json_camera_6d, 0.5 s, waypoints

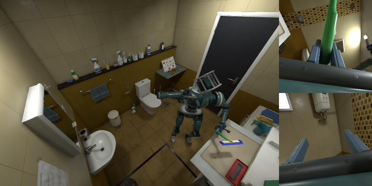R 454 95 892, -16 42 -89, -99 -6 15, 88. L 907 462 1217, -76 21 -61, -11 -97 -20, 23. Base. Camera 1374, -7 -75 -66
{"right": {"position": [0.454, 0.095, 0.892], "rotation": [-0.006, -0.904, -0.428, -0.987, -0.064, 0.149], "gripper": 0.088}, "left": {"position": [0.907, 0.462, 1.217], "rotation": [0.639, 0.083, -0.765, -0.111, -0.974, -0.198], "gripper": 0.023}, "base": [0.000, 0.000, 0.000]}

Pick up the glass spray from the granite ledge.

{"right": {"position": [0.453, 0.096, 0.891], "rotation": [-0.008, -0.902, -0.431, -0.987, -0.064, 0.150], "gripper": 0.089}, "left": {"position": [0.907, 0.461, 1.217], "rotation": [0.640, 0.084, -0.764, -0.110, -0.974, -0.199], "gripper": 0.001}, "base": [-0.014, -0.025, -0.147]}
